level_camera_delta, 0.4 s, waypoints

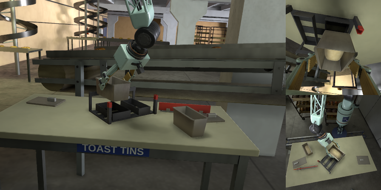R -128 264 1116, -44 73 52, -78 -1 -63, 107. Base. Camera 423, 2 27 96, 100 -6 0

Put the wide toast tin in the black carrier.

R506531498501502499488 B500500500
